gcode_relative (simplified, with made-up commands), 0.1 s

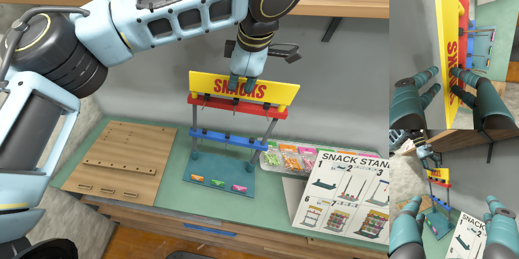R 331 -379 381, 74 67 -5, 67 -74 0, 112, tips 19 -66 131, 19 66 131, -19 66 131, -19 -66 131. L 507 -41 432, 38 -2 -92, -92 10 -38, 21, tips 19 2 128, 19 -36 131, -19 -34 131, -19 2 127. Base. Head 10 48. Camera 130 11 661, 66 12 -74, 17 -98 0

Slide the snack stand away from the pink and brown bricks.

T1 M100 (thumb) 0.0 2.8 0.7
T1 M100 (index) 0.0 -2.7 0.5
T1 M100 (middle) 0.0 -2.5 0.0
T1 M100 (ring) 0.0 2.5 0.0
T2 G91 G1 X-1.4 Y0.0 Z3.2 A0.0 B0.0 C0.0 S21.1
